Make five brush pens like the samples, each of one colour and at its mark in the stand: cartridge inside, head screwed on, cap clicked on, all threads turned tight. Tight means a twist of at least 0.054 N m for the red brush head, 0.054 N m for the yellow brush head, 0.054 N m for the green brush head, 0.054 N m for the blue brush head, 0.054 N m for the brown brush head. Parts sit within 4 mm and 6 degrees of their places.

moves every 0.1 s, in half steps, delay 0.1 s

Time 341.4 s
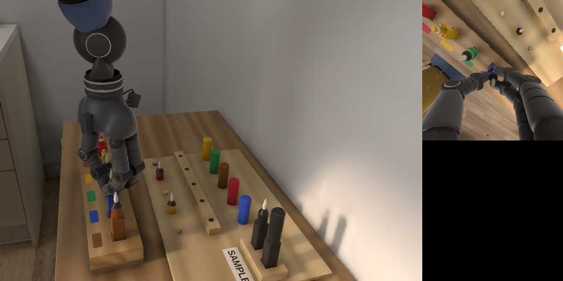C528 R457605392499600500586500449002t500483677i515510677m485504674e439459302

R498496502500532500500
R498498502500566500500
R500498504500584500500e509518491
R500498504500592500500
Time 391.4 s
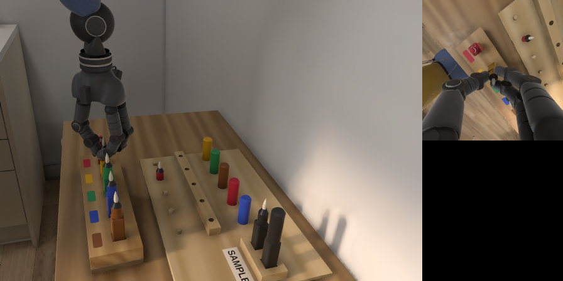C528 R445605423499600500595500468004t500482678i515511677m485506675e436445340

R498498502500536500500t500511495i500485493e506508496
R500498504500564500500t500514494
R500498504500584500500t500517493
R500498502500592500500e517522485
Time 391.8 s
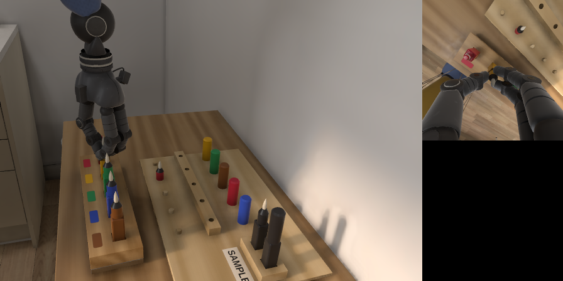C528 R445605423499600500573501431003t500483677i515510677m485507675e438448338

R498498502500594500500
R498498502498596498500
R498498502498596498500e517526485
R498498502500596500500e515524485
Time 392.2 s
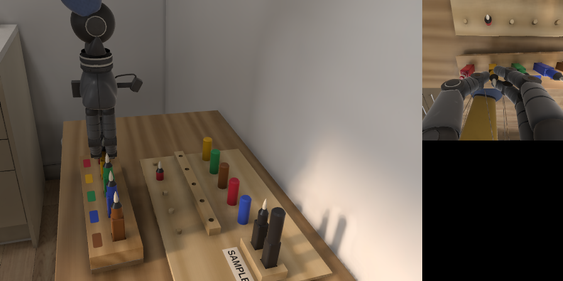C528 R445605423500600500509500400003t500484677i515511677m485508676e442453335

R498498502500596500500
R500498502500596500500e515524485
R498498502500596500500
R498498502500596500500
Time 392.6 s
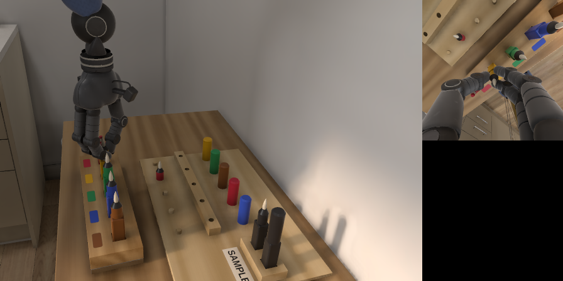C528 R446605423499600500440500420003t500484677i515511677m485508676e445458331

R498498500498596500500e515524489
R498498502498596500500
R498498502500596500500e511520489
R498498502500596500500
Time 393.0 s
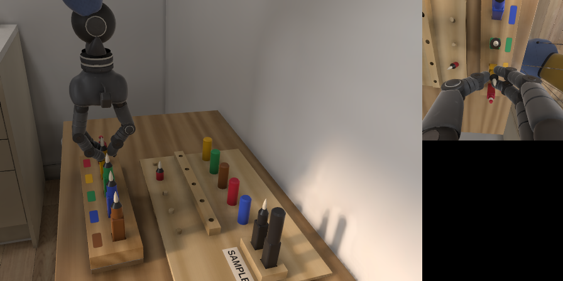C528 R446605423499600500402499481003t500484677i515511677m485508676e447462329

R498498500500596500500
R498500500500598500500e513526487
R498498500498596500500
R498498502498596500500
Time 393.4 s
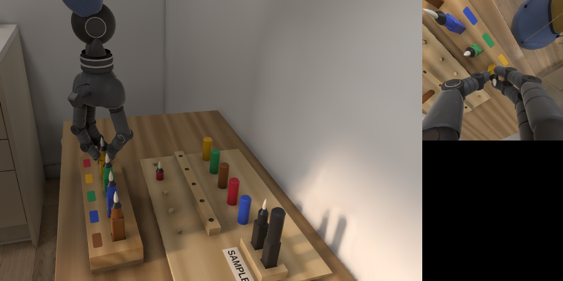C528 R446605423499600500410499544003t500484677i515511677m485508676e449466326

R498498502500596500500e511524491
R498498502500596500500
R496498502500596500500
R498498502498596500500e510522493
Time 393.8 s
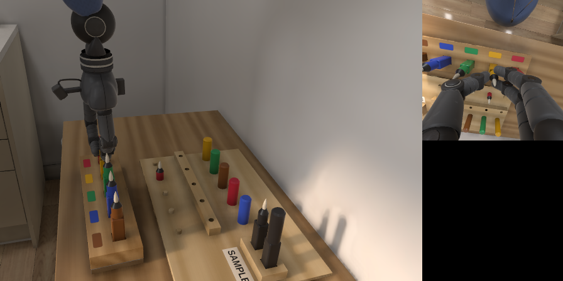C528 R446605423499600500463500593003t500484677i515511677m485508676e451471325

R498498502498596500500
R496498502500596500500e508522493
R498498502500596500500
R498498502500586500500e506520494
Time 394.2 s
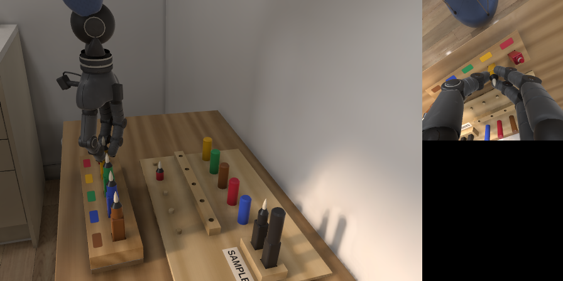C528 R445605423499600500543500590003t500484677i515511677m485508676e454477323

R498498502500570500500
R496498502500544500500
hold
R498498502
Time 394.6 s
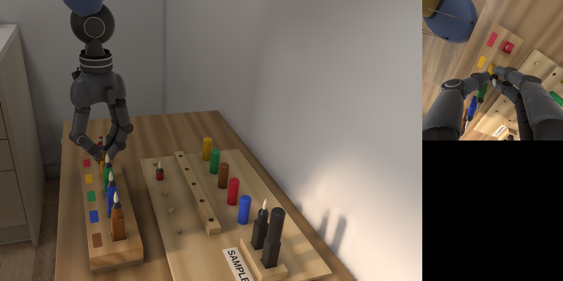C528 R445605423499600500571500570003t500484677i515511677m485508676e455479322

hold
Rt500502500i500495498m500498499
Rt500501500i500498499m500499500
Rt500500499i500501500m500501500
Rt500499499i500501500m500503500
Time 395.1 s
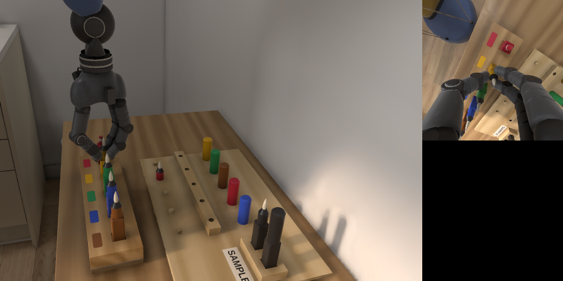C528 R445605423499600500571500570005t500483678i515512677m485508676e455479322

Rt500498499i500502500m500504500
Rt500497500i500503500m500505501
Rt500494500i500508500m500511502
R498498502498476498500t500496500i500508500m500513502
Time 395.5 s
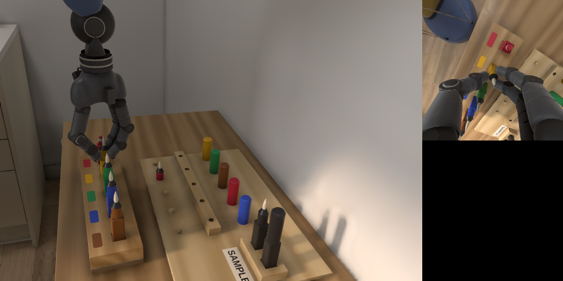C528 R445605423499600500571500570010t500480677i515515678m485511676e455479322

R498498502498444498500m500508502e496488506
R498498502500420500500i500502501m500503501
R498498502500410502500e494484502
R500498500500406500500
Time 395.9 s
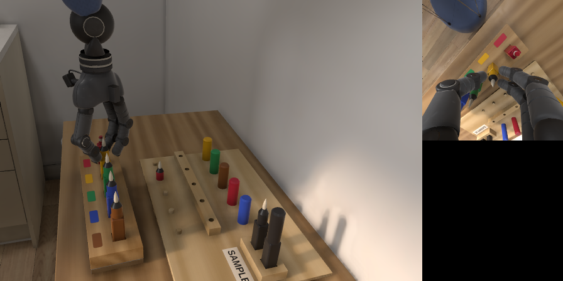C528 R445605423500600500540500591023t500477677i515522678m485522678e454477323

R500498502500404500500e494484504
R498500502500404500500
R498498502500406500500e492482505
R498496502500406500500
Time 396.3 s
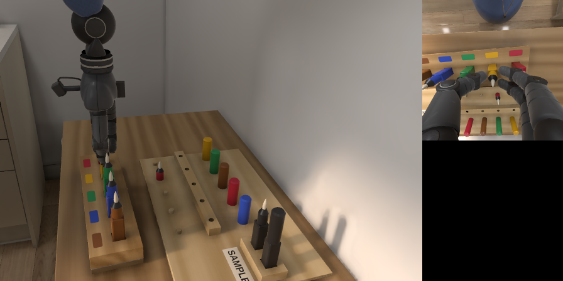C528 R446605423499600500461500592023t500477677i515522678m485522678e452471325

R498496502500404500500e492482505
R498498500500404500500
R498498502500406500500e490480507
R498498502500404500500
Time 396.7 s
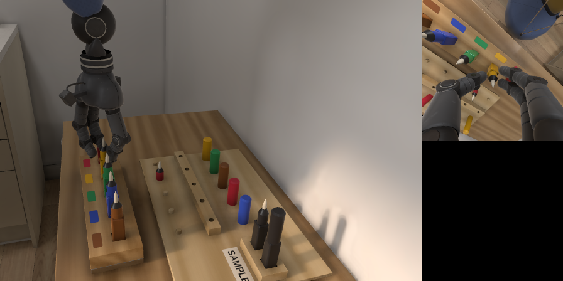C528 R446605423499600500410499543023t500477677i515522678m485522678e449466327

R498498504500404500500e491480509
R500498502500406498500
R498498502500406500500e492482505
R496498502500404500500
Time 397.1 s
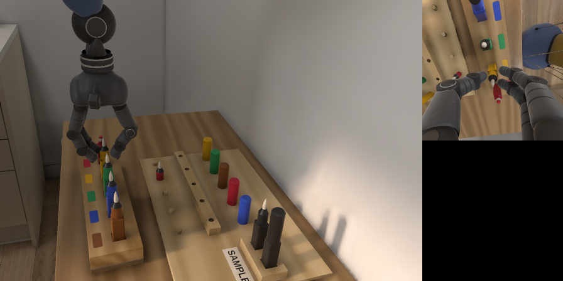C528 R446605423500600500402500481023t500477677i515522678m485522678e448463329

R498496502500404500500e487480509
R498496502500404500500
R498498504500406500500e489480509
R498498502500406500500
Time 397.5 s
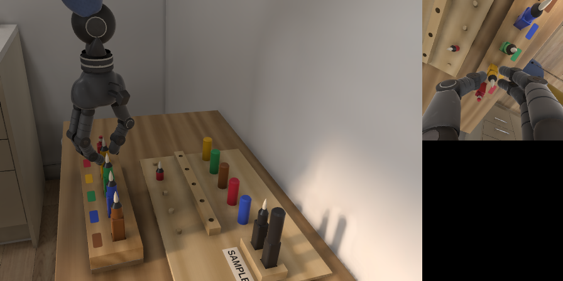C528 R446605423499600500447499415023t500477677i515522678m485522678e444457333

R498498502500404500500e489480509
R496498502500404500500
R496498502500404500500e487480513
R498498502500404500500
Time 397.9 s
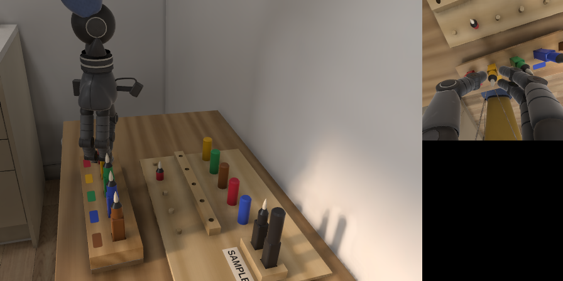C528 R445605423500600499516500401023t500477677i515522678m485522678e441452336

R498498502500406500500e487480511
R498496500500406500500
R498496502500412500500e487482511
R496498502500426500500
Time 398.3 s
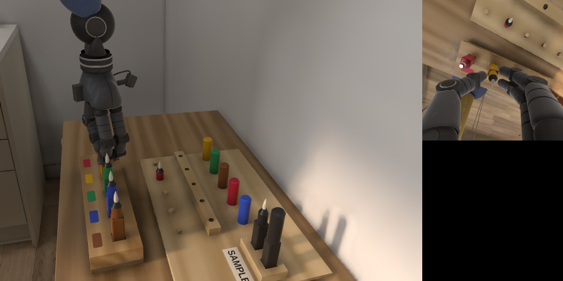C528 R445605423500600499577500436023t500477677i515522678m485522678e438447339

R498498502500448500500
R498498500500476500500
hold
R498498502
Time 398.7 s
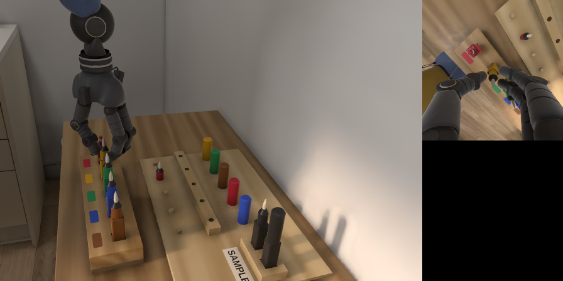C528 R445605423500600500593500464023t500477677i515522678m485522678e437446340

hold
Rt500509500i500489498m500489498
hold
Ri500489498m500489498
Rt500504500i500491498m500491498
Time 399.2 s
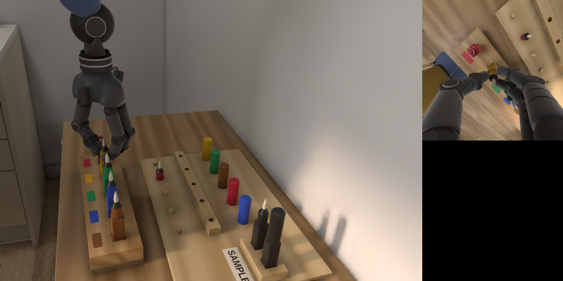C528 R445605423500600500593500464009t500483677i515515677m485515677e437446340

Rt500506499i500489497m500490498
Rt500509498i500488496m500489498
Rt500513496i500487495m500489497
Rt500516494i500485493m500487495
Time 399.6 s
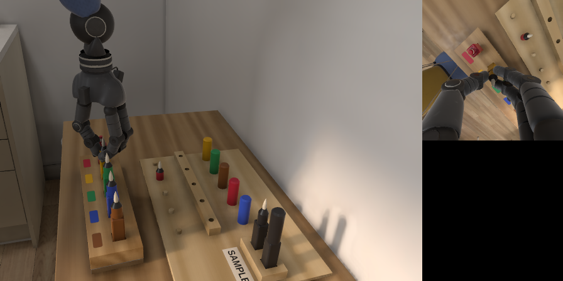C528 R445605423500600500593500464004t500482678i515510677m485508677e437446340

Rt500519492m500487494
Rt500522490m500489494
hold
hold
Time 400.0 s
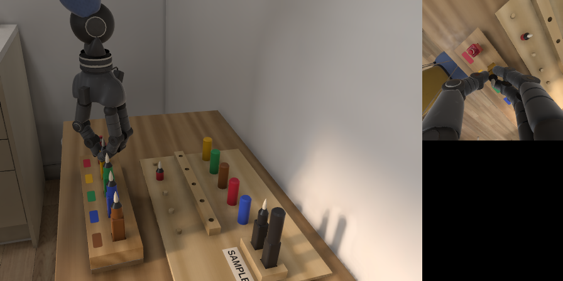C528 R445605423500600500593500463002t500483678i515509677m485508677e437446340

R498498502500532500500e506506494
R498498502500564500500t500504498i500494497m500497497
R500498502500582500500t500506497i500491495m500495496
R500498502500592500500t500508496i500490495m500494496e517524483
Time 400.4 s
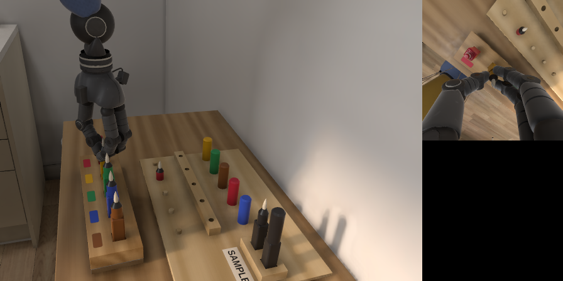C528 R445605423499600500582500443003t500483678i515510677m485509677e438447339

R498498502500596500500t500513495i500488494m500491496
R498498502498598500500t500516493i500486493m500490495e515524487
R498498502498598500500t500519492m500488495
R498498502498598498500e517524485
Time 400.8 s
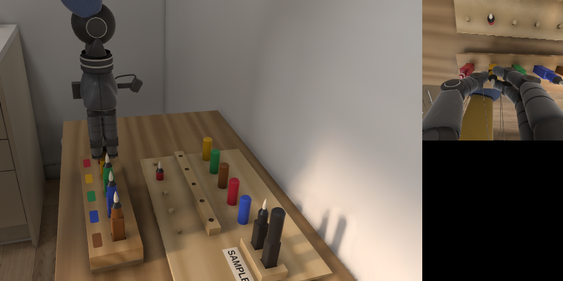C528 R445605423499600500523500403003t500482677i515508676m485508675e441452335

R500498502500598498500
R498498502500596500500t500505499i500496499m500497500e515524487
R498498500500596500500t500508499i500494499m500496500
R498498502500598500500t500511498i500491497m500494499e515524487
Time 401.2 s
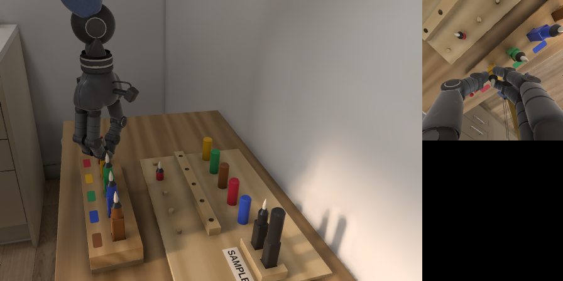C528 R446605423499600500452500413003t500483677i515509676m485508676e444457332

R498500500498598500500t500515496i500488495m500491497
R498500502498596500500t500517493i500485493m500489495e515524491
R498500502500594500500t500519491m500488494
R498500502500594500500e513524487
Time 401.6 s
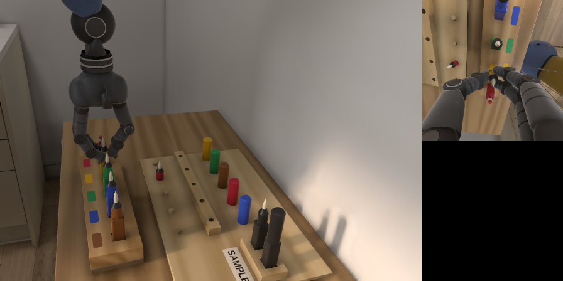C528 R446605423500600500403500477003t500484678i515509677m485508677e448463328

R498498500500594500500
R498498502500588500500t500503498i500496498m500497498e511522491
R498498502500574500500t500504497i500493496m500495497
R498498502498552500500t500507495i500492495m500494495
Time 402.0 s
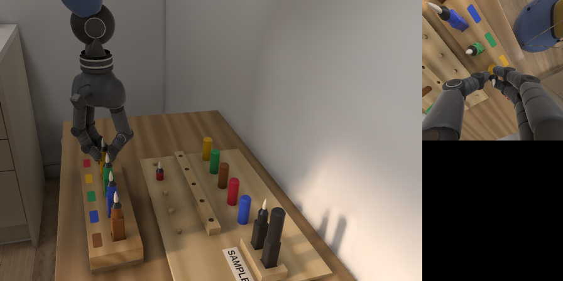C528 R446605423500600500410500543004t500483678i515509677m485509677e450468326

R498498500498526500500t500511494i500491495m500492495
R498498502t500515493i500489494m500490495
Rt500518493i500488494m500488495
hold
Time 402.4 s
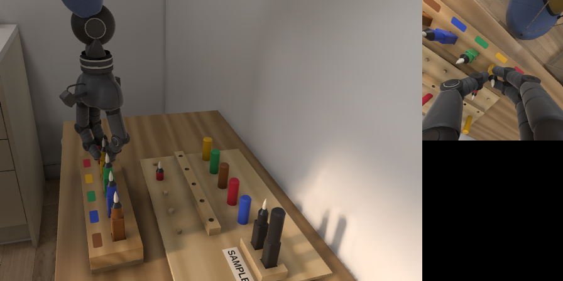C528 R446606423500600500418500558003t500483676i515508675m485508675e450469327

hold
R498496502500516500500t500504500i500498500m500497500
R498496502500538500500t500507500i500496500m500496500e504510492
R498498502500552500500t500510499i500494499m500493499
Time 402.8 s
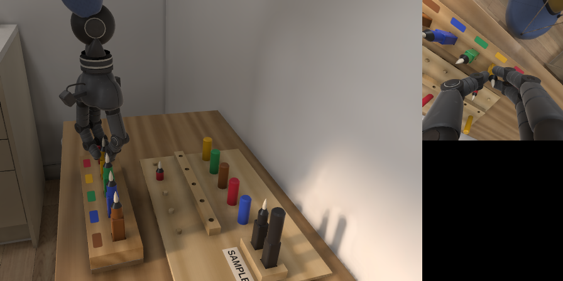C528 R446605423500600500424500565004t500482678i515509676m485509676e451469326

R496498502500560500500t500513497i500492498m500490498e506516492
R496500502500564500500t500516495i500489496m500488496
R496500502500564500500t500518491i500487493m500486493e508518493
R498500502500560500500
